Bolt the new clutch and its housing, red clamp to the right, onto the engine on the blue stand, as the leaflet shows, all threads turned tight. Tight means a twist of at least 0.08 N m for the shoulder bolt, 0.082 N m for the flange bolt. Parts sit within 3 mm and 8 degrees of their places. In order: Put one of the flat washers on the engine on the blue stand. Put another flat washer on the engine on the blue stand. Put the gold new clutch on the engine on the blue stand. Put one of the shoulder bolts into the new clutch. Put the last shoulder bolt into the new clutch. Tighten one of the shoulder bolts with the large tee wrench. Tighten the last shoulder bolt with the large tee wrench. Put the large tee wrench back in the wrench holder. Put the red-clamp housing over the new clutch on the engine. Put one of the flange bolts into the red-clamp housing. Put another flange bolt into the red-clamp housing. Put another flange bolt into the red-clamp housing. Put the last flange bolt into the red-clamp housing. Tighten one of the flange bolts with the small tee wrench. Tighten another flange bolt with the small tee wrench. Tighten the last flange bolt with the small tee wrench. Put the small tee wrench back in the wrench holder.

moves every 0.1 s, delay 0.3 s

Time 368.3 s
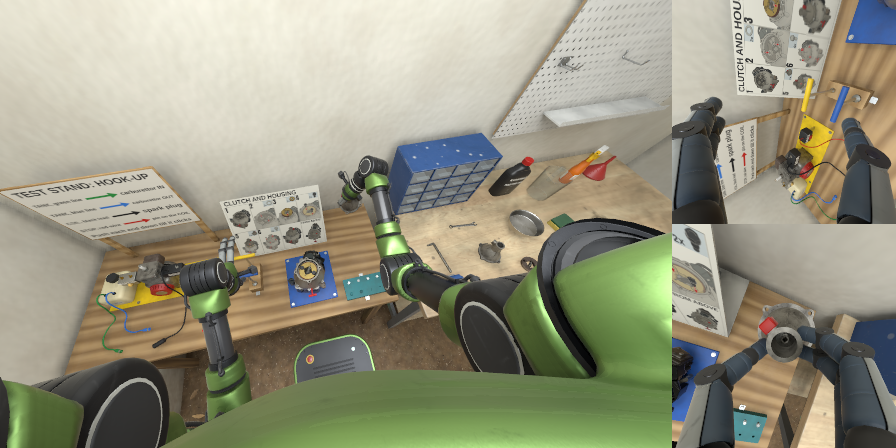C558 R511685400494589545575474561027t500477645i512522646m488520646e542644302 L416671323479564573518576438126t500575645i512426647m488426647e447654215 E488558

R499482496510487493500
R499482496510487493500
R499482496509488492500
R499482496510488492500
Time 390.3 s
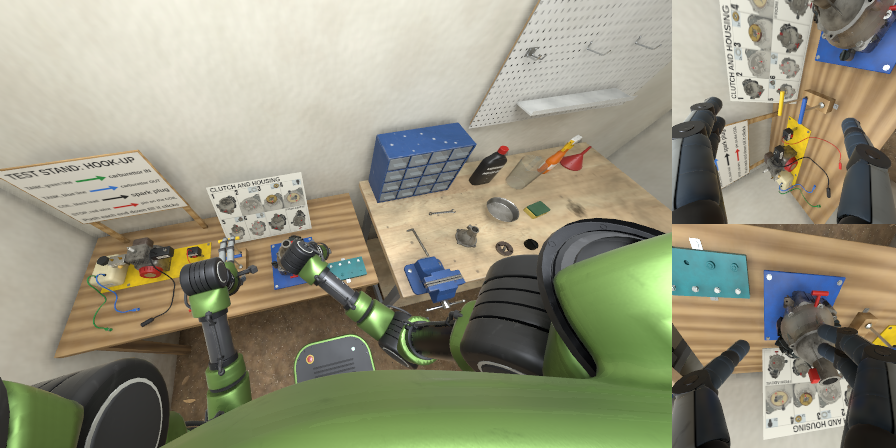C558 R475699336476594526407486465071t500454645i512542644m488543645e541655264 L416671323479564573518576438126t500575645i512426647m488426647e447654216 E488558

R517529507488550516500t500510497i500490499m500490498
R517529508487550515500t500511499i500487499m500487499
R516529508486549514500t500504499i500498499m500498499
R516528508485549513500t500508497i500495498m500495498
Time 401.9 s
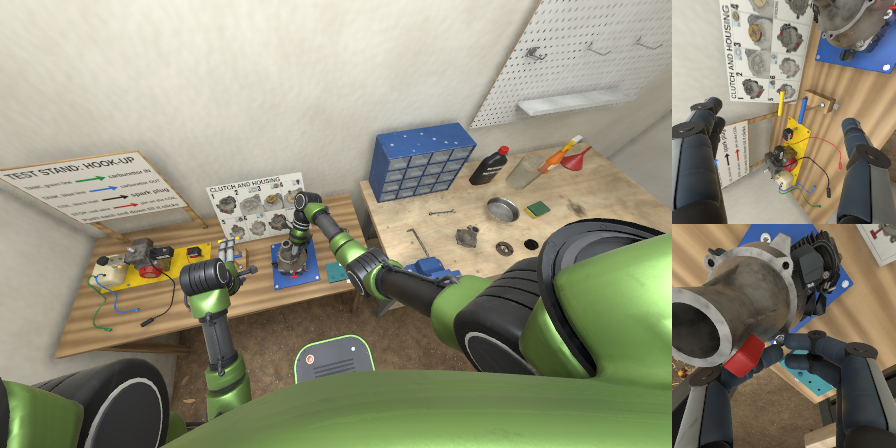C558 R463711353495600495544507589000t500491630i512508630m488507630e520640301 L416671323479564573518576438126t500575645i512426647m488426647e447654216 E488558

hold
hold
R501499499499500500500
R500500499498500500500
R500501499
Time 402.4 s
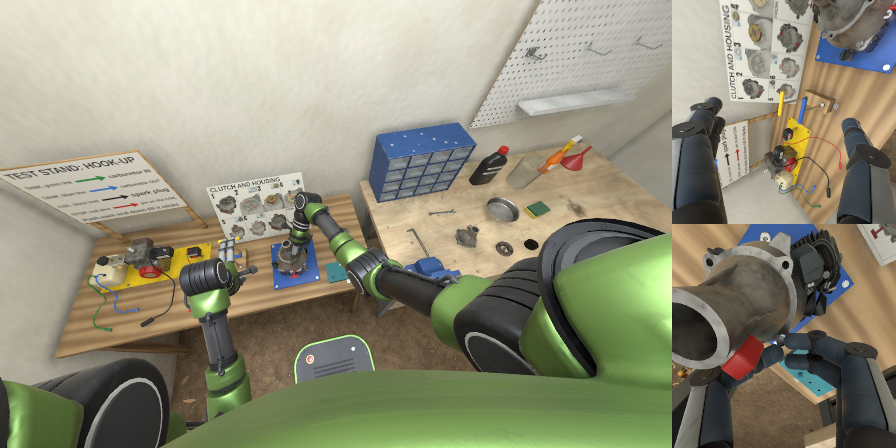C558 R463712353495600495544507590000t500491629i512509631m488507630e520640301 L416671323479564573518576438126t500575645i512426647m488426647e447654216 E488558

R501502499
R501503499
R501502499
R501502499
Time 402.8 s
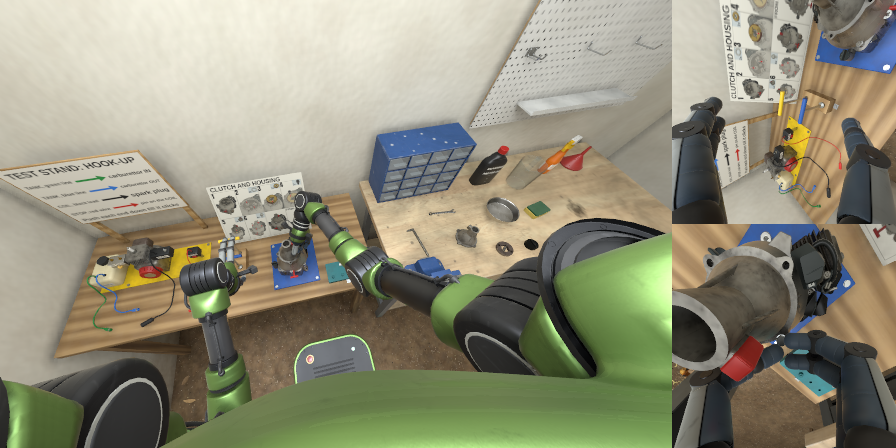C558 R462712353495600493544508589000t500491629i512509631m488507630e520639302 L416671323479564574518576438126t500575645i512426647m488426647e447654216 E488558

hold
hold
hold
R500501499
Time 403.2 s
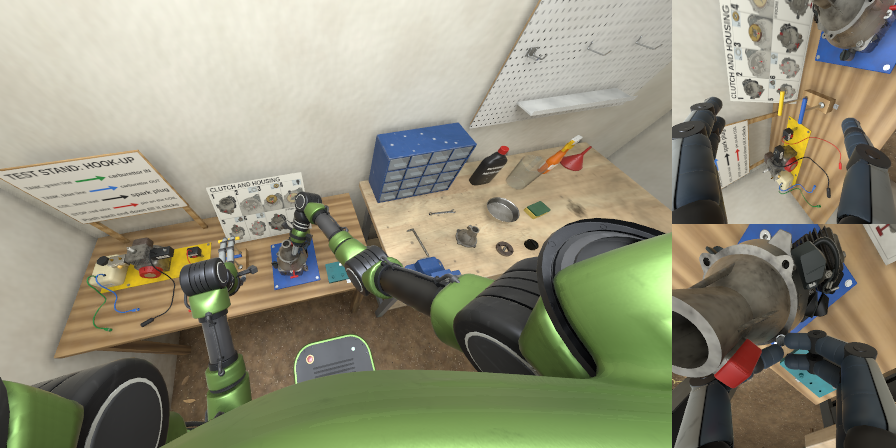C558 R463713353495600493544509589000t500491629i512509631m488507630e520639303 L416671323479564574518576438126t500575645i512426647m488426647e447654216 E488558

hold
R500501499
hold
hold
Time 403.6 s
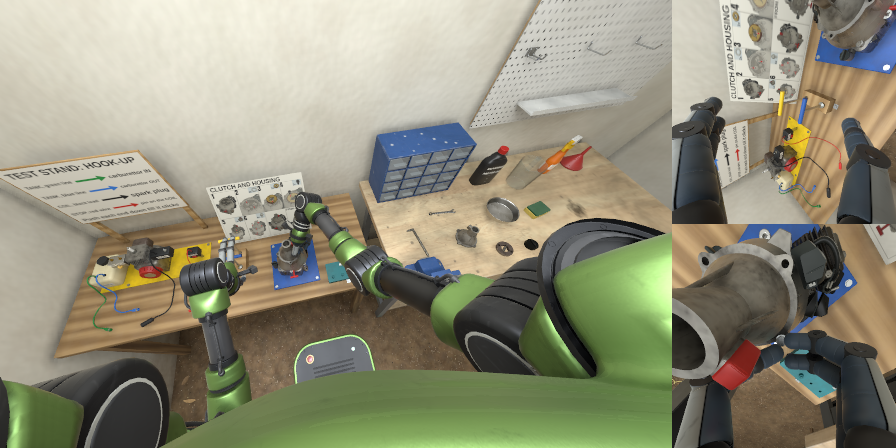C558 R463713353495600493544509589000t500491629i512509631m488507630e520639303 L416671323479564573518576438126t500575645i512426647m488426647e447654216 E488558

R501500499i500498499
Rt500501500i500499500
Rt500499500i500501500m500501500
Rt500497500i500502500m500503500
Rt500496500i500504500m500504500
Rt500495500i500505500m500505500
Rt500496500m500504500
Rt500497500m500503500
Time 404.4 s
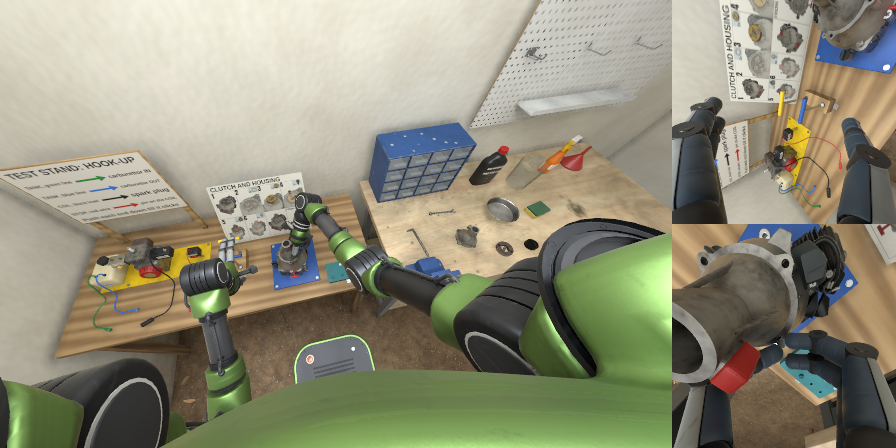C558 R463714353495600493544509589004t500489629i512511631m488509630e520639303 L416671323479564573518576438126t500575645i512426647m488426647e447654216 E488558

Ri500501499m500502501
hold
Rm500501501
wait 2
R501497499
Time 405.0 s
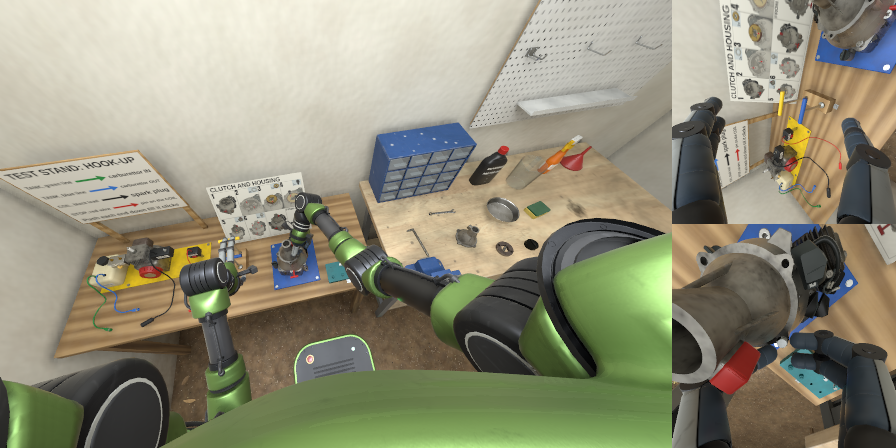C558 R463714353495600493544509589013t500485629i512514630m488514631e520639303 L416671323479564573518576438126t500575645i512426647m488426647e447654216 E488558

R501493499
R503487499
R505483500
R507483500
R506486500
R504491499
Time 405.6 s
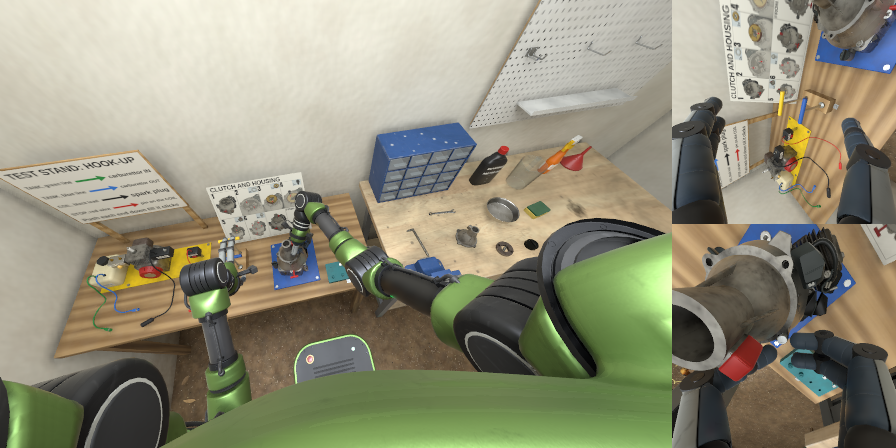C558 R463710353495600493544509589013t500485629i512514630m488514631e521640302 L416671323479564573518576438126t500575645i512426647m488426647e447654216 E488558

R502495500
hold
hold
R501499499
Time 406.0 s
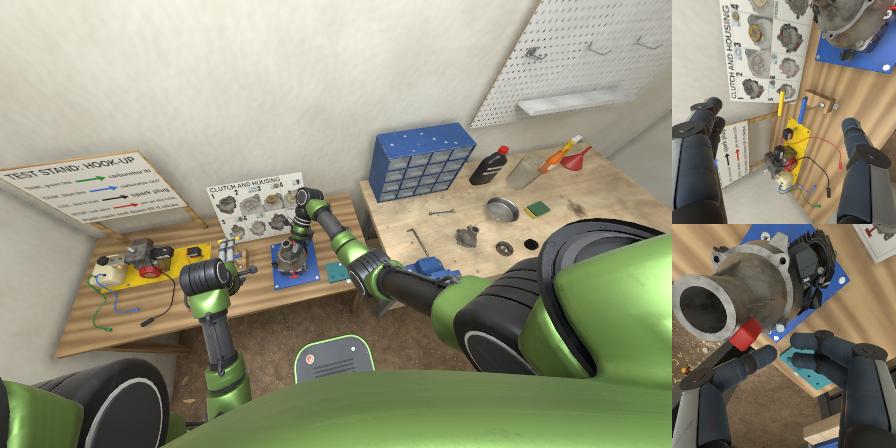C558 R464707354495600493544509589013t500485629i512514630m488514631e521640301 L416671323479564574518576438126t500575645i512426647m488426647e447654216 E488558

hold
R504499498504496503500t500499500m500501500
R510500497511490508500
R519501496519478512500
R530503494526465512500
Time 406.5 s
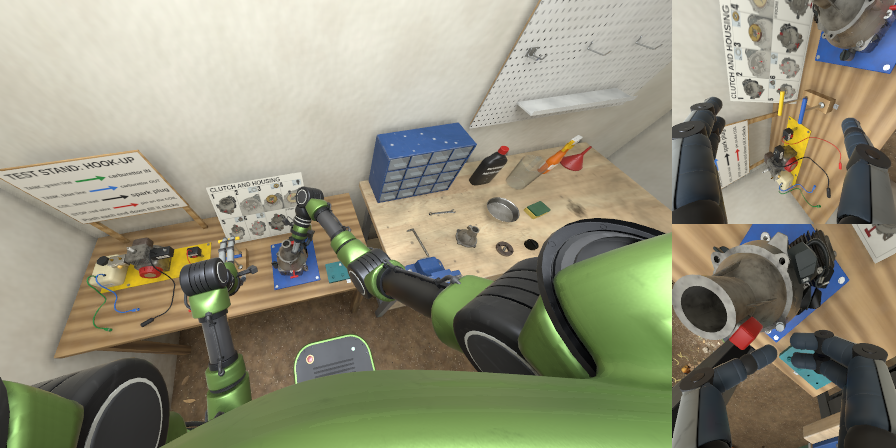C558 R465707354494600494543508590013t500484629i512514630m488514631e522641301 L416671323479564573518576438126t500575645i512426647m488426647e447654216 E488558

R536507493531455508500
R537515493535451503500
R534521494532449497500
R532526495525449489500
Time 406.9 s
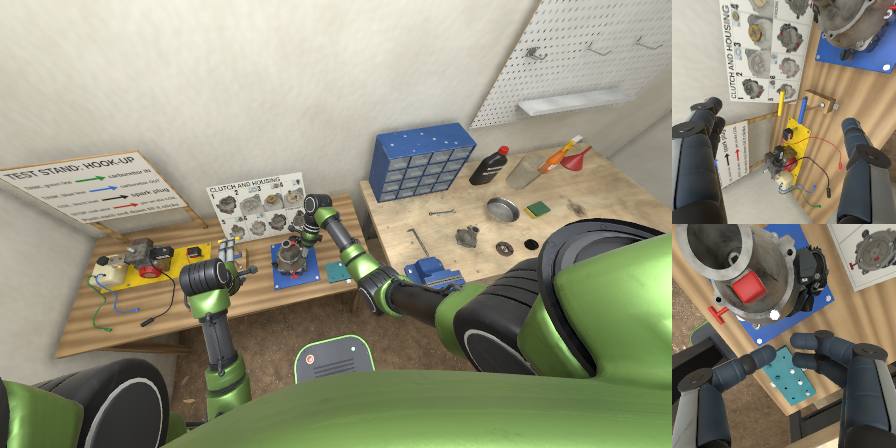C558 R471707353481597512517491598014t500484629i512514630m488515631e528647292 L416671323479564574518576438126t500575645i512426647m488426647e447654215 E488558

R531528496518449481500
R530529497514450477500
R530529497511450475500
R530529497507449474500
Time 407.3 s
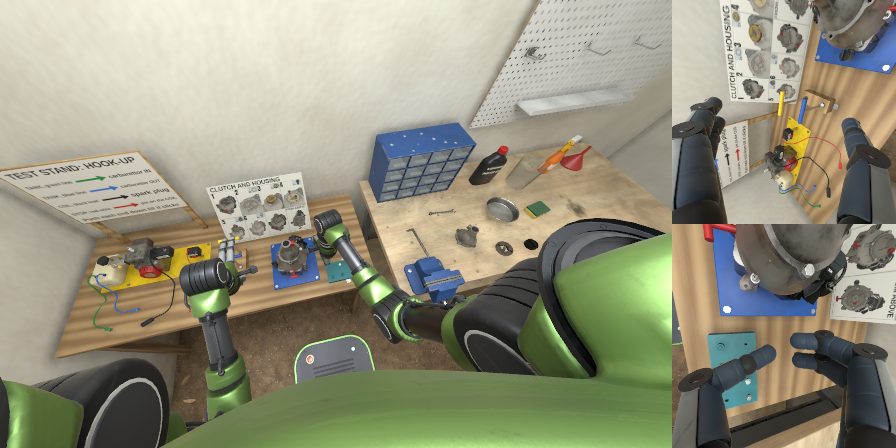C558 R482714352471591531460459582014t500484629i512514630m488515631e537653278 L416671323479564574518577438126t500575645i512426647m488426647e447654216 E488558

R530529497502448474500
R530529498495447474500
R527527499489451476500
R522522500484458480500
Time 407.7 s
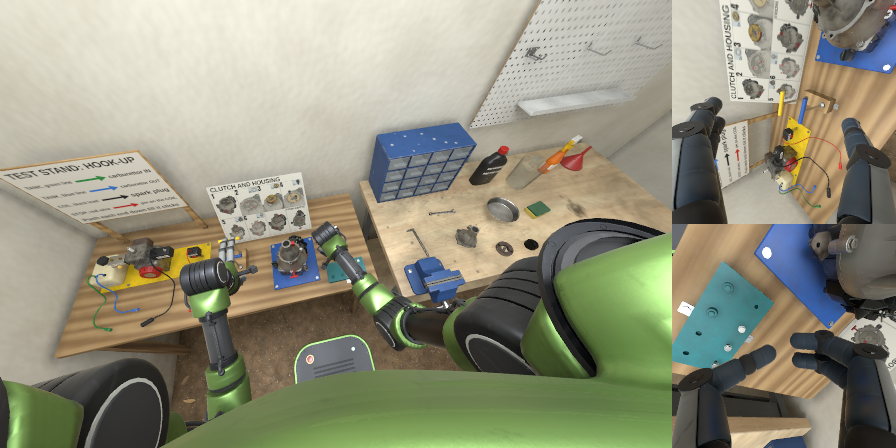C558 R493725351480594527413470539014t500484629i512514630m488515631e538654273 L416671323479564573518576438126t500575645i512426647m488426647e447654216 E488558

R515515501484471485500
R508507500490484491500
hold
hold
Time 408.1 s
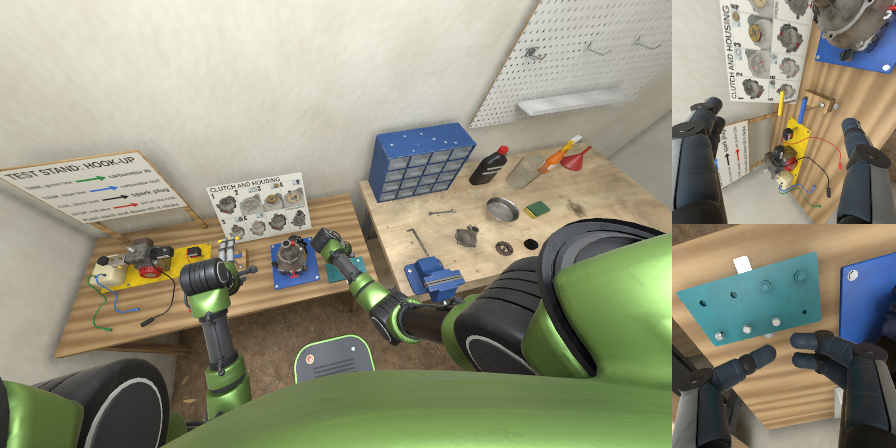C558 R501734351495600507401496487014t500484629i512514630m488515631e536653277 L416671323479564573518576438126t500575645i512426647m488426647e447654216 E488558

R501499499500500500500
hold
R501500500
R500504500
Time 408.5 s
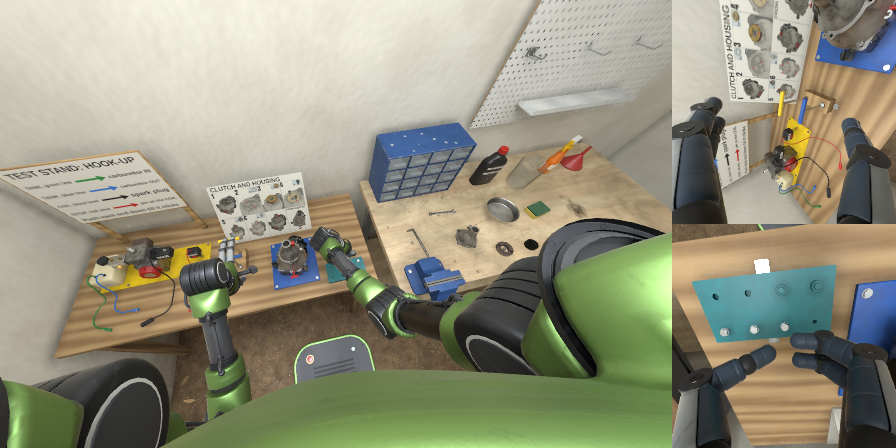C558 R503735351500600500402501478014t500484629i512514630m488515631e534652280 L416671323479564573518576438126t500575645i512426647m488426647e447654216 E488558

R499510500
R498518500500499500500
R497524500
R498523499
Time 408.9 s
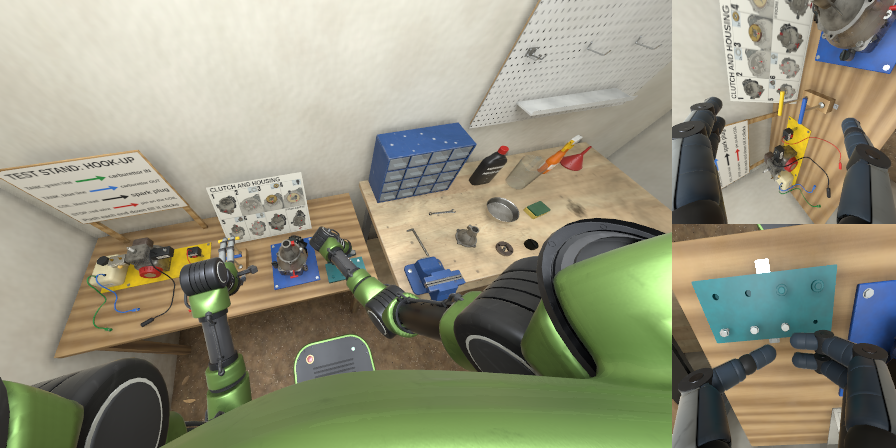C558 R503736351500600500402500478014t500484629i512514630m488515631e533652280 L416671323479564573518576438126t500575645i512426647m488426647e447654216 E488558

R499520499
R500513499
R500509499
R500504500
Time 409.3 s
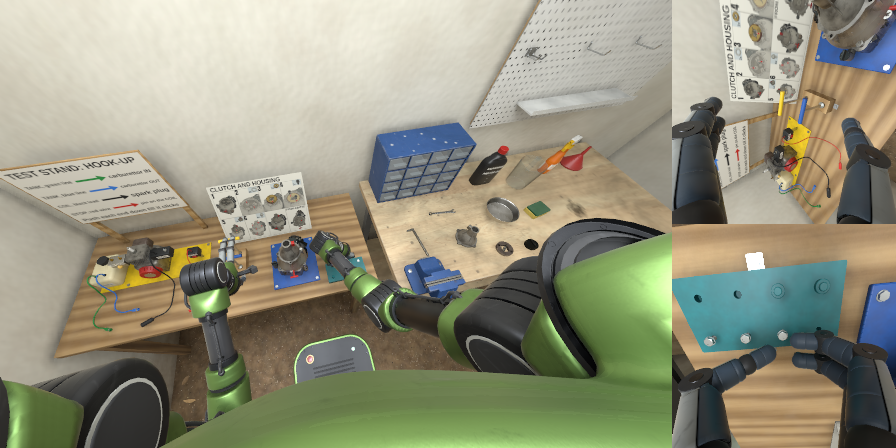C558 R502743351501600500403501477014t500484629i512514630m488515631e531650283 L416671323479564573518576438126t500575645i512426647m488426647e447654216 E488558

hold
hold
hold
Rt500504500i500496500m500496500
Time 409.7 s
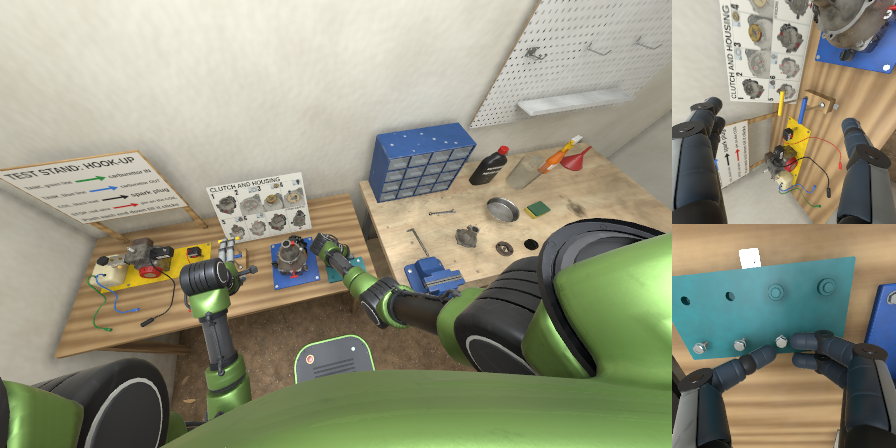C558 R502746351500600500403500477014t500484629i512514630m488515631e529649285 L416671323479564573518576438126t500575645i512426647m488426647e447654216 E488558

Rt500505500i500495500m500495500
Rt500505500m500495500
Rt500505500i500495500m500495500
Rt500505500i500495500m500495500
Rt500505500i500495500m500495500
Rt500501499i500500499m500500499
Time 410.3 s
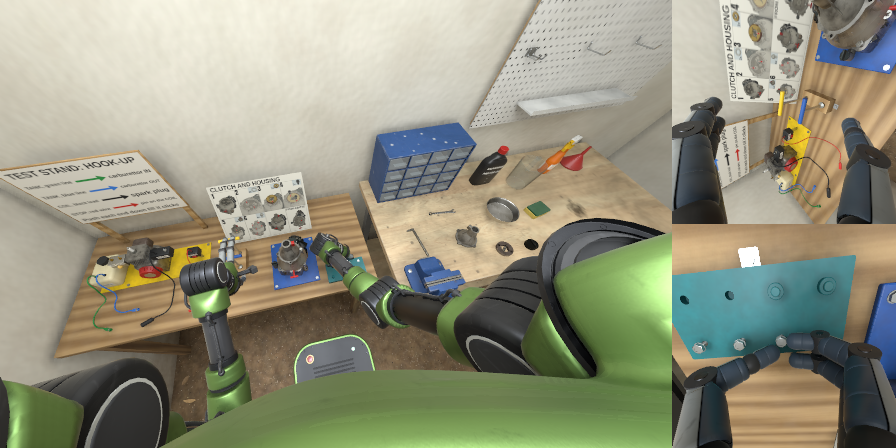C558 R502746351500600500403500477005t500488629i512510630m488510631e529649286 L416671323479564573518576438126t500575645i512426647m488426647e447654216 E488558

Rt500501498i500498498m500500499
hold
Rt500503499i500496499m500499500
hold
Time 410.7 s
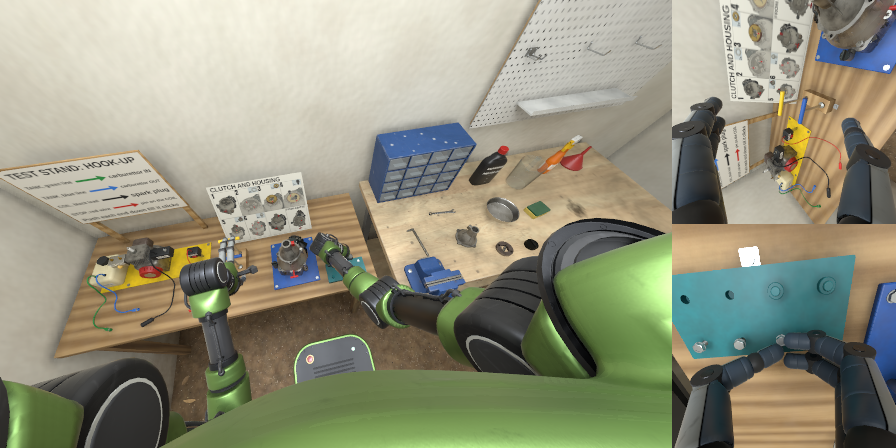C558 R502746351500600500403500477000t500491630i512509632m488506631e529649286 L416671323479564574518576438126t500575645i512426647m488426647e447654216 E488558

hold
R501500499
hold
hold
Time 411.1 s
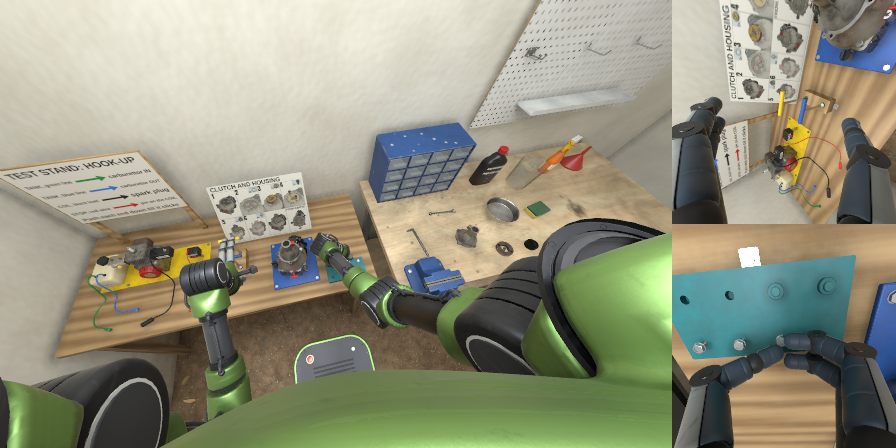C558 R502746351500600500403500477000t500491630i512509631m488506630e529649286 L416671323479564573518576438126t500575645i512426647m488426647e447654216 E488558

R501499499
R501497499
R501494499
R500490499
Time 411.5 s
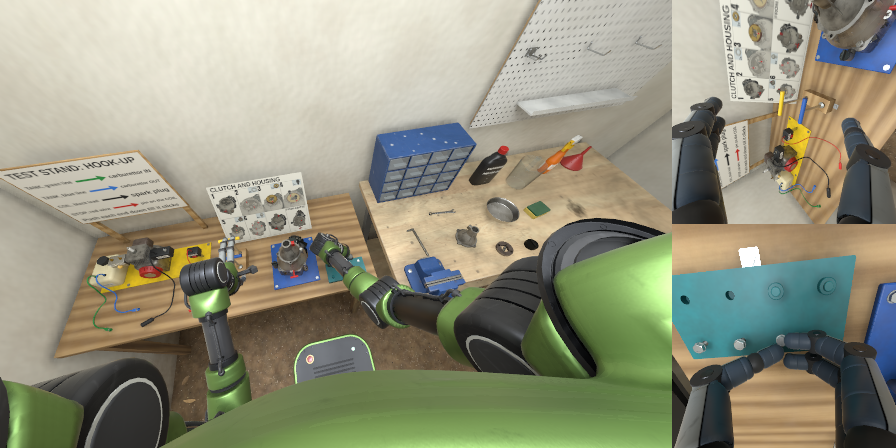C558 R502746351500600500403500477000t500491630i512509632m488506630e529649286 L416671323479564574518576438126t500575645i512426647m488426647e447654216 E488558

R500485499
R500482499
R501483499
R501486499
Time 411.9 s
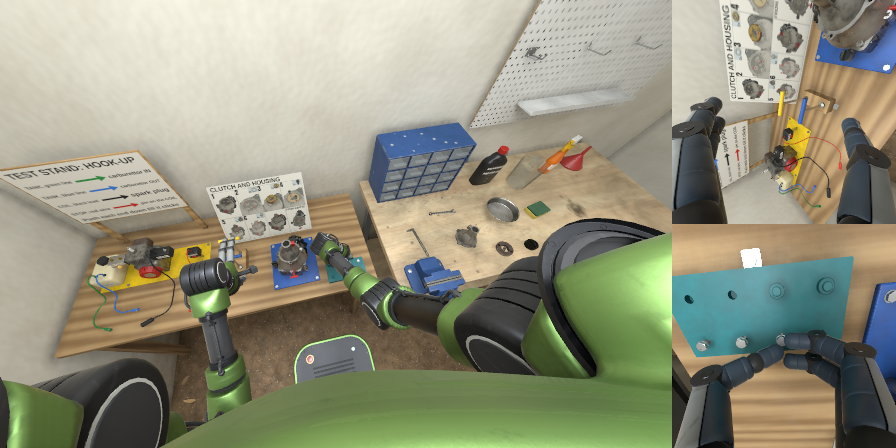C558 R502745351500600500403500477000t500491630i512509632m488506630e530650284 L416671323479564573518576438126t500575645i512426647m488426647e447654216 E488558

hold
hold
hold
hold
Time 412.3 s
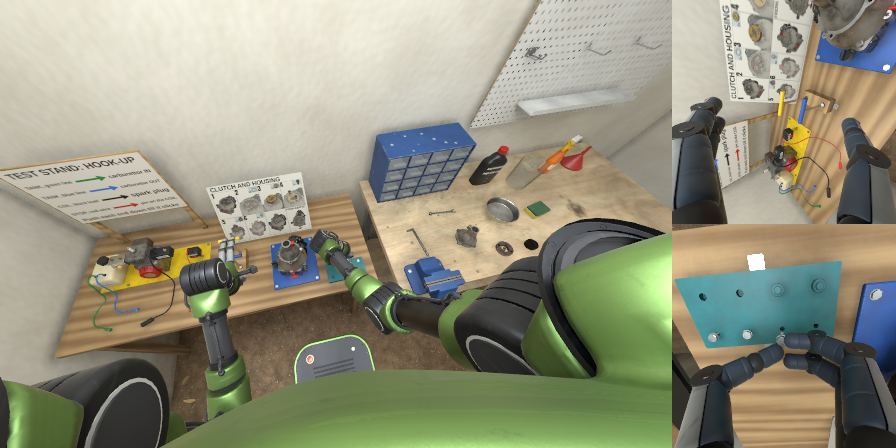C558 R502739351500600500403500477000t500491630i512509632m488506630e532651282 L416671323479564574518576438126t500575645i512426647m488426647e447654216 E488558

R497493499500498500500
R492485499500495500500
R484471498500491500500
R477459498500487500500
R471449498500484500500
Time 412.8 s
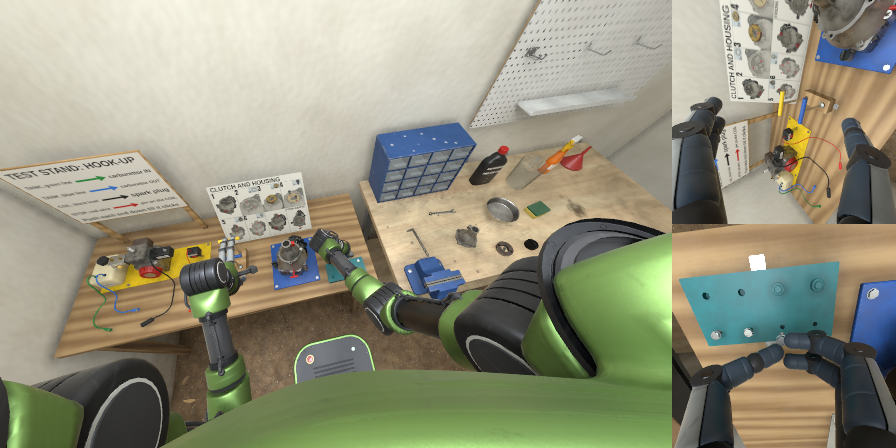C558 R501737351500600500403500476000t500491630i512509632m488506630e532651281 L416671323479564573518576438126t500575645i512426647m488426647e447654216 E488558

R468444498500482499500
R467442498499482499500
R467442498499482499500
R467442499499482499500
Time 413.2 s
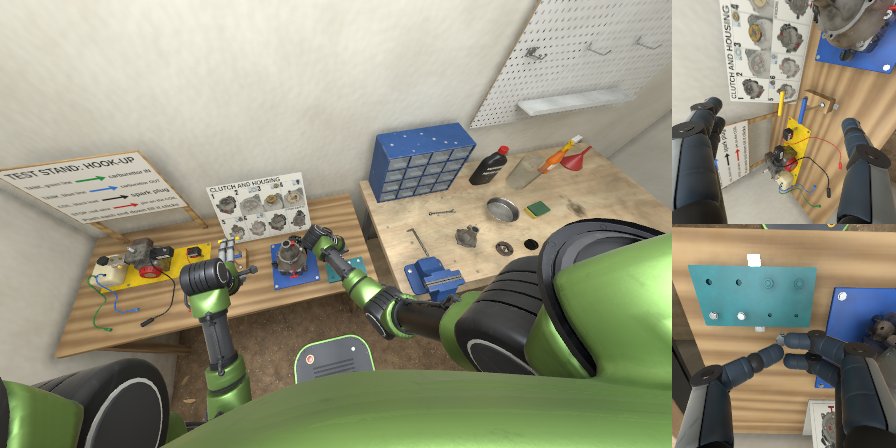C558 R495726351500600500407500464000t500491630i512509632m488506630e532652279 L416671323479564574518576438126t500575645i512426647m488426647e447654216 E488558

R467442498499482499500
R465444498499481499500
R463448498499481500500
R457458498499481500500
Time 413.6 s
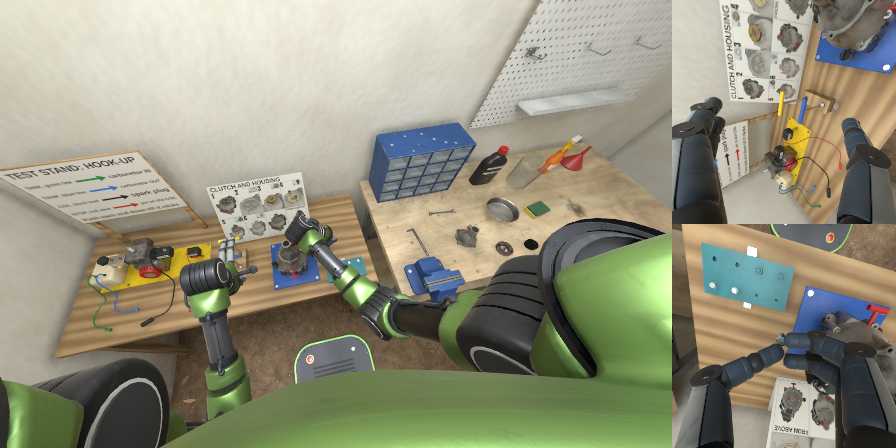C558 R482704351502600500418502443000t500491630i512509632m488506630e527651280 L416671323479564573518576438126t500575645i512426647m488426647e447654216 E488558

R451468497499482500500
R444481497499482499500
R439491497500482500500
R439501497500482500500
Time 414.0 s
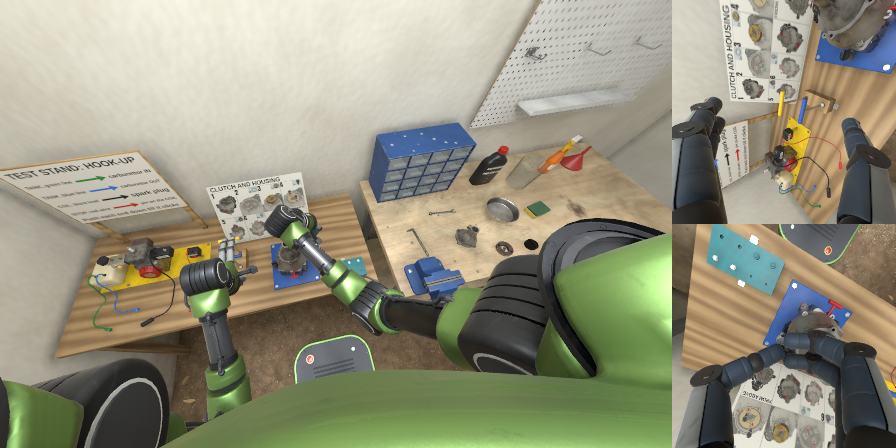C558 R469688350503600499433501426000t500491630i512509632m488506630e519647283 L416671323479564574518576438126t500575645i512426647m488426647e447654216 E488558

R442510497499482500500
R452524497499481500500
R462537497499482500500
R474546498499483501500
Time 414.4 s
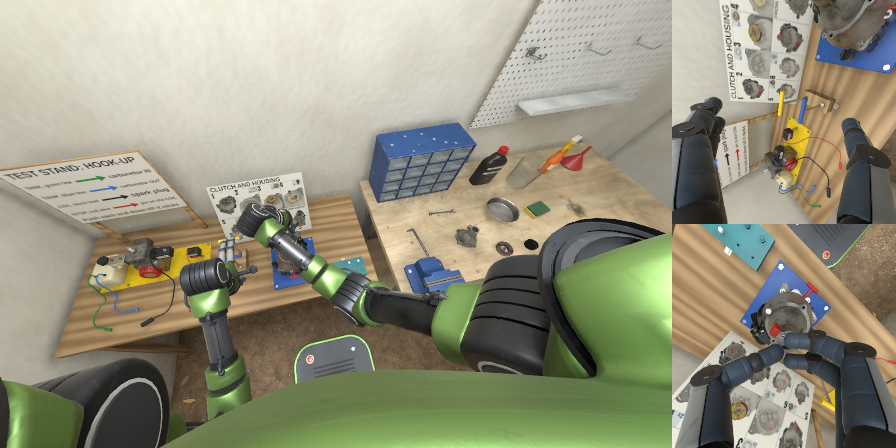C558 R448685349504600499450501414000t500491630i512509632m488506630e507640286 L416671323479564573518576438126t500575645i512426647m488426647e447654216 E488558

R485539499499488501500
R494524499
hold
hold
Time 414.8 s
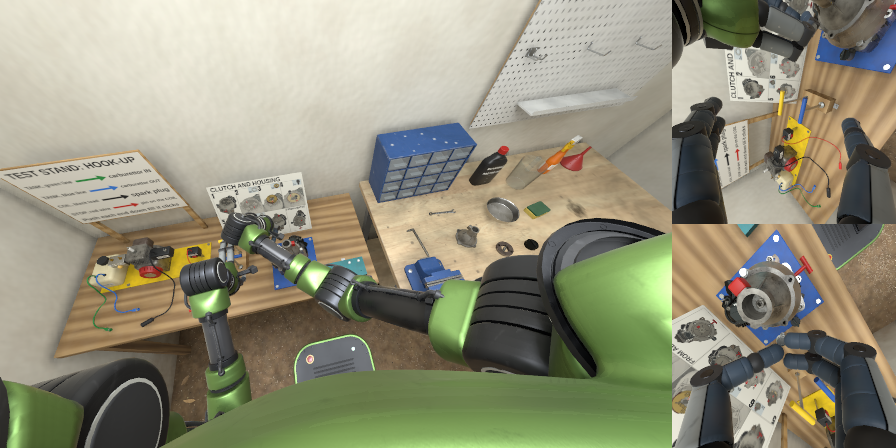C558 R435697349506600498469500405000t500491630i512509632m488506630e500636288 L416671323479564573518576438126t500575645i512426647m488426647e448654216 E488558

hold
hold
hold
hold
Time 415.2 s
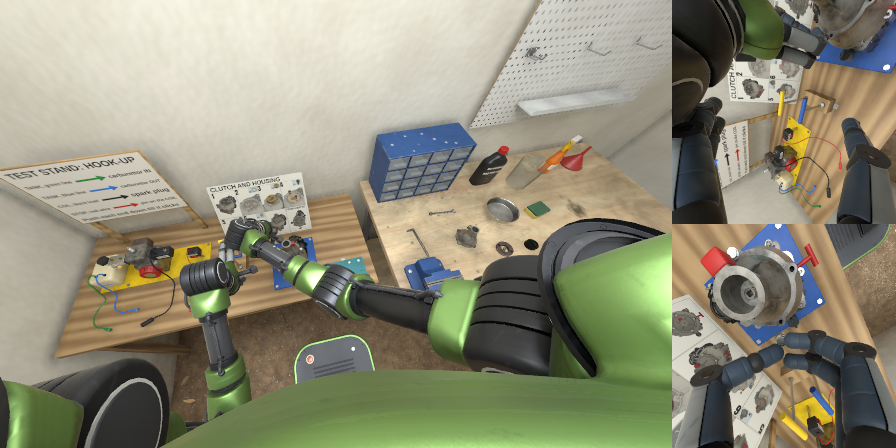C558 R434701349505600498472500404000t500491630i512509632m488506630e500636288 L416671323479564573518576438126t500575645i512426647m488426647e447654216 E488558

hold
R502499500
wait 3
R501500498500499501500
R500502497499499501500
R500503497
R500502498
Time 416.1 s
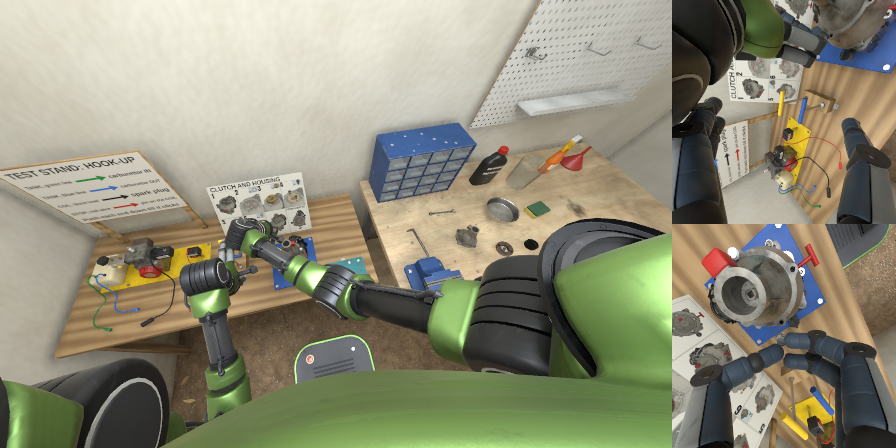C558 R434701349505600498472500404000t500491630i512509632m488506630e500636288 L416671323479564574518576438126t500575645i512426647m488426647e447654216 E488558

hold
R501500499
hold
hold
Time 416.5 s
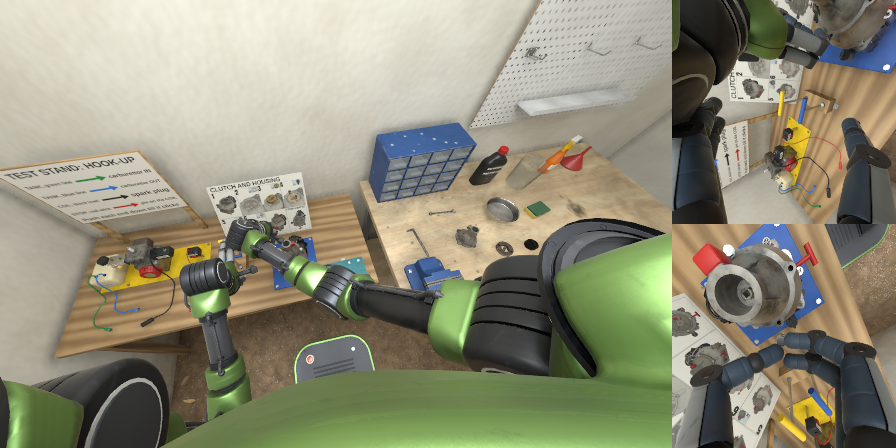C558 R434702348504600497473498404000t500491630i512509632m488506630e500636288 L416671323479564574518576438126t500575645i512426647m488426647e447654216 E488558

R502498499
R501497499
R501495499
R501494499
R501493499
R502494499
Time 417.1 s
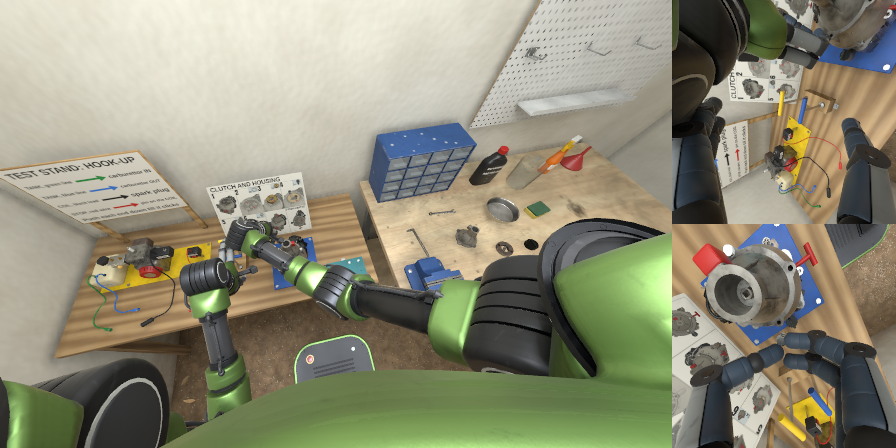C558 R434702348504600497473499404000t500491630i512509632m488506630e500636288 L416671323479564574518576438126t500575645i512426647m488426647e447654216 E488558

hold
hold
hold
hold
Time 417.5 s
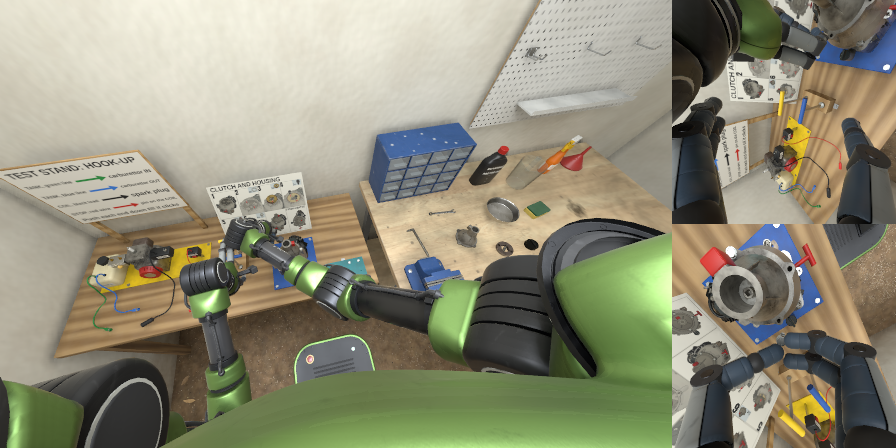C558 R434700348504600497473499404000t500491630i512509632m488506630e500636288 L416671323479564574518576438126t500575645i512426647m488426647e447654216 E488558

R500500499501500499500
hold
hold
hold
hold
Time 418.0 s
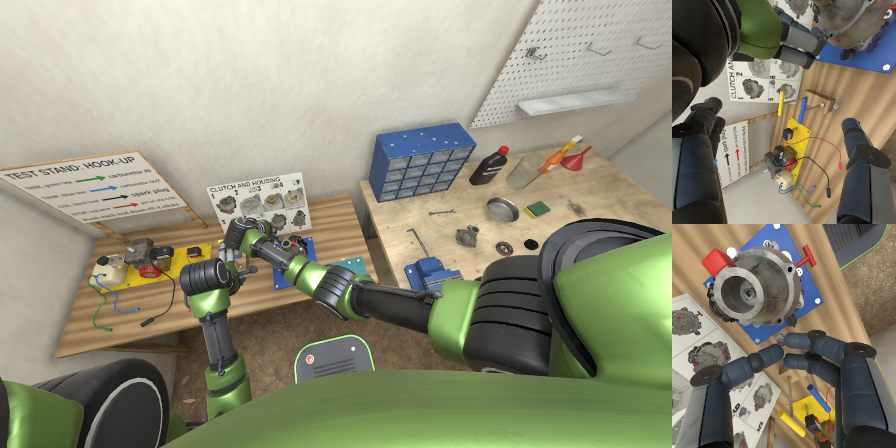C558 R434700348505600498473499404000t500491630i512509632m488506630e500636288 L416671323479564573518576438126t500575645i512426647m488426647e447654216 E488558

hold
R502500499
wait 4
R501497499
R501495499
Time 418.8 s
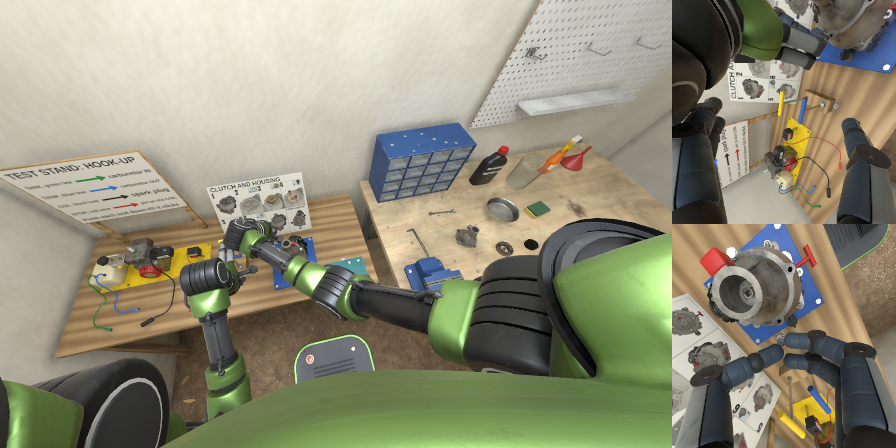C558 R434701348505600498473500404000t500491630i512509632m488506630e500636288 L416671323479564574518576438126t500575645i512426647m488426647e447654216 E488558

R501493499
R502494499
R502495499
hold
R501497500
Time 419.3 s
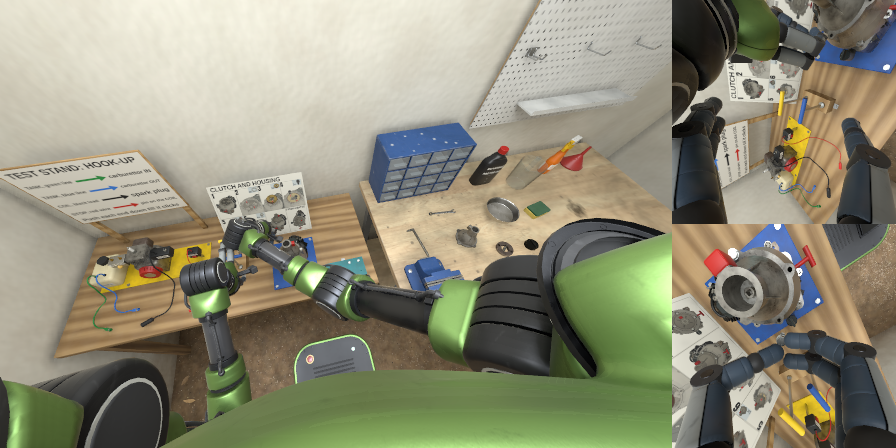C558 R434699348505600498473500404000t500491630i512509632m488506630e500636288 L416671323479564574518576438126t500575645i512426647m488426647e447654216 E488558

hold
hold
hold
R502501499499500501500
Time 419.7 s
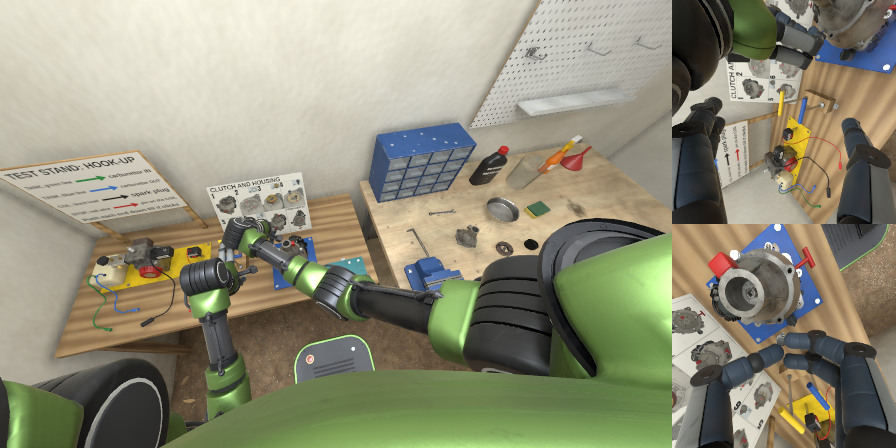C558 R434698348505600498473500404000t500491630i512509632m488506630e500636288 L416671323479564574518576438126t500575645i512426647m488426647e447654216 E488558

R502503500498500502500
R502504500498500502500
R501503500
R501503499
R501502499
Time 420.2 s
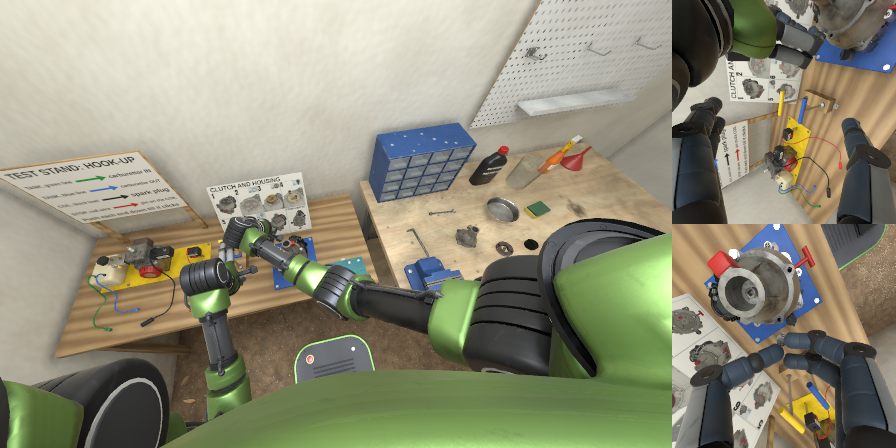C558 R434699349504600496473498404000t500491630i512509632m488506630e501636288 L416671323479564574518576438126t500575645i512426647m488426647e447654216 E488558

R501502499
hold
R501501499
hold
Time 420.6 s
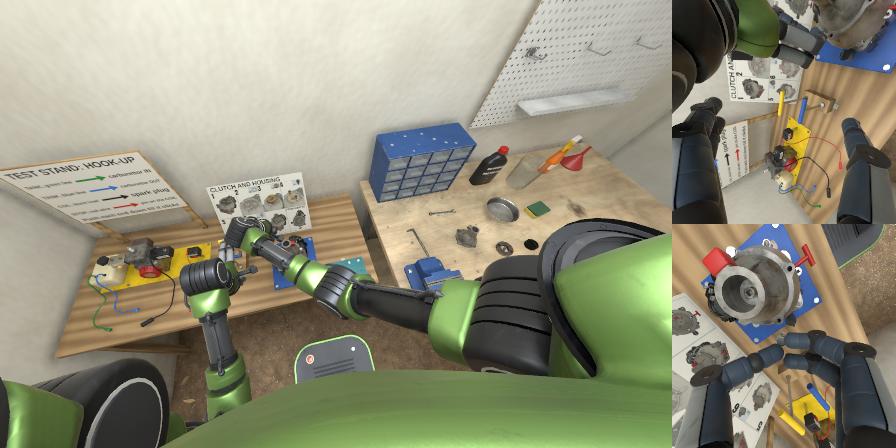C558 R434700348503600496473497404000t500491630i512509632m488506630e501636288 L416671323479564574518576438126t500575645i512426647m488426647e447654216 E488558

hold
hold
R502498499
R502497499
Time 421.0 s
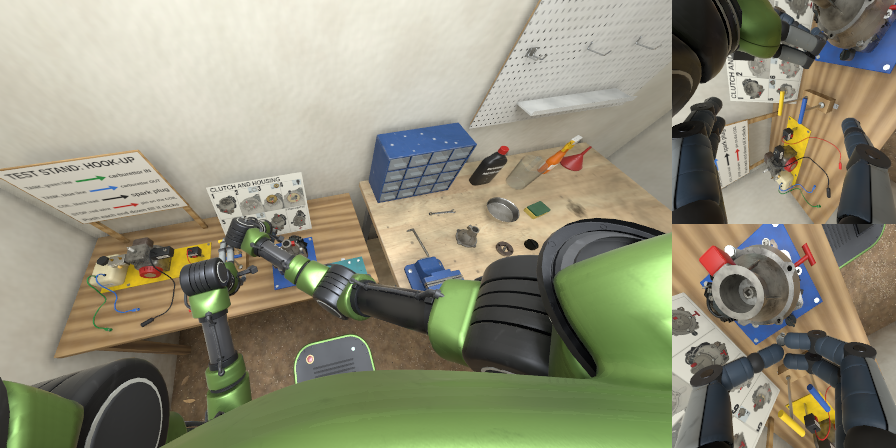C558 R434701348503600496473497404000t500491630i512509632m488506630e501636288 L416671323479564573518576438126t500575645i512426647m488426647e447654216 E488558

R502495499
R501493499
R501493499
R501494499
hold
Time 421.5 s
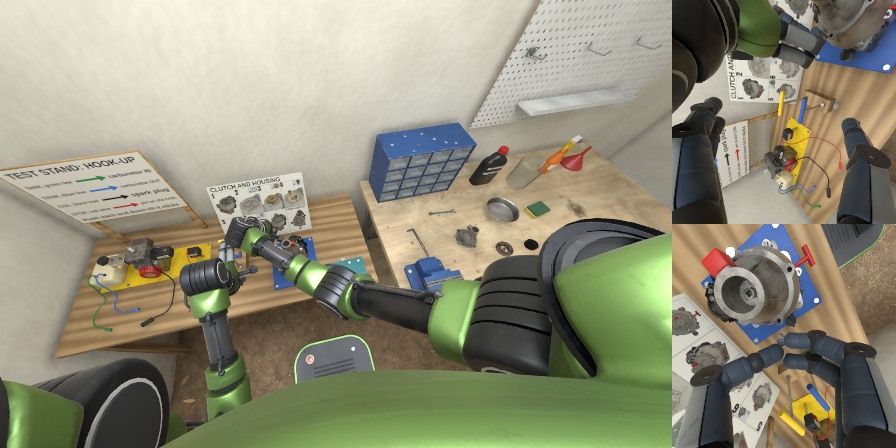C558 R434700348503600496473497404000t500491630i512509632m488506630e501636288 L416671323479564574518576438126t500575645i512426647m488426647e447654216 E488558

hold
hold
R501501499500500499500
R500503499
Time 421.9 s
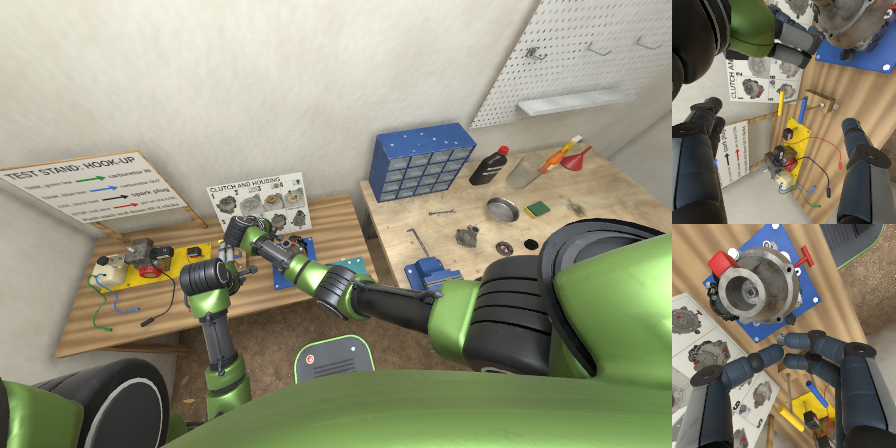C558 R434698348503600496473497404000t500491630i512509632m488506630e501636288 L416671323479564574518576438126t500575645i512426647m488426647e447654216 E488558

R500504499
R501503499
R501503499
R501503499
hold
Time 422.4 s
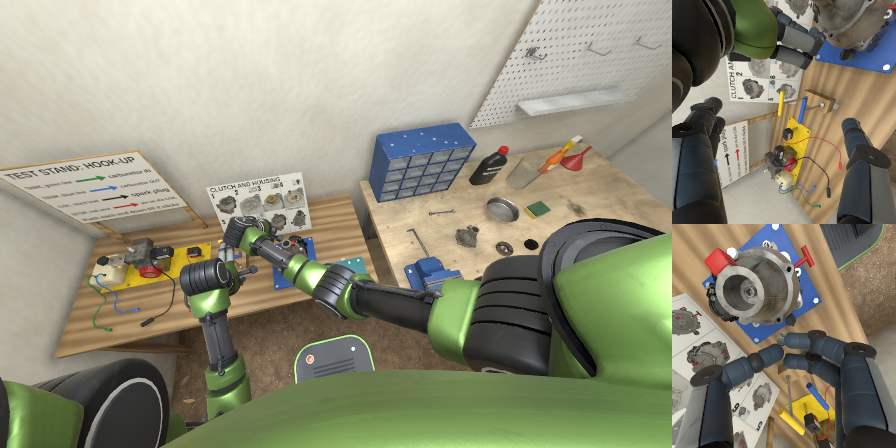C558 R434699348504600496473497404000t500491630i512509632m488506630e500636288 L416671323479564574518576438126t500575645i512426647m488426647e447654216 E488558

R501501500
hold
hold
hold
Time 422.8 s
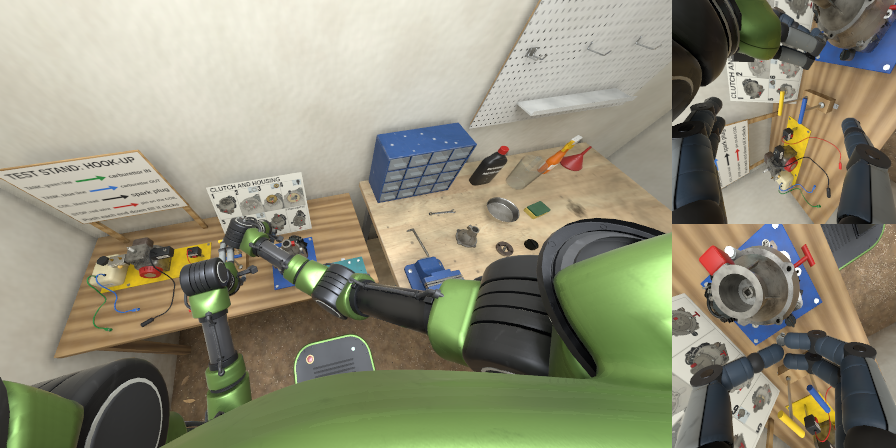C558 R434701348504600496473497404000t500491630i512509632m488506630e500635288 L416671323479564574518576438126t500575645i512426647m488426647e447654216 E488558

R502498499
R502497499
R502495499
R501494499
R501494499
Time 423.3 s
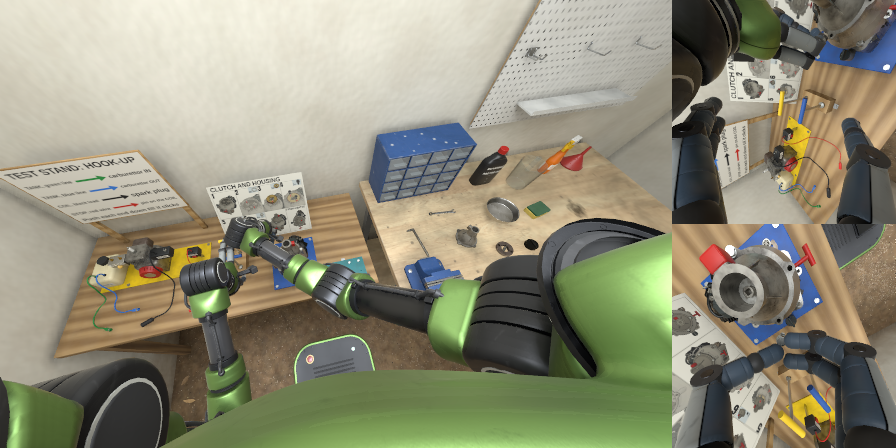C558 R434701349504600496473497404000t500491630i512509632m488506630e500635288 L416671323479564573518576438126t500575645i512426647m488426647e447654216 E488558

R501495499
R501496499
hold
hold
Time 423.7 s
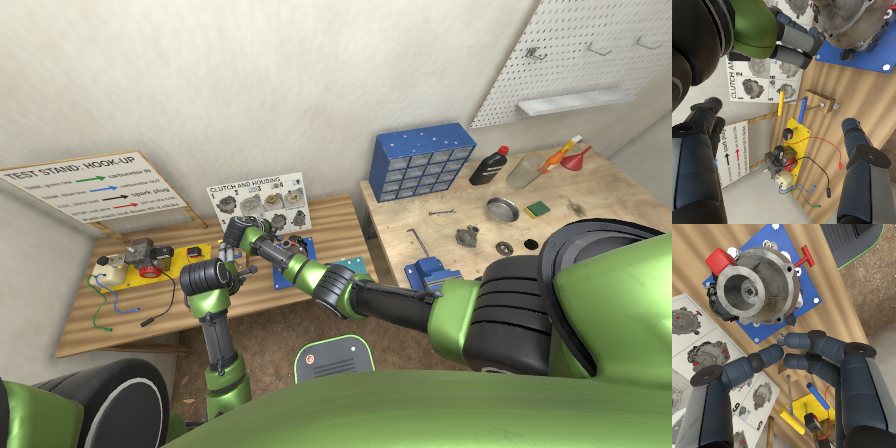C558 R434699349504600496473497404000t500491630i512509632m488506630e500636288 L416671323479564574518576438126t500575645i512426647m488426647e447654216 E488558

hold
R502500499499500501500
R503502499498500503500
R503503499
R503504499
R502503499
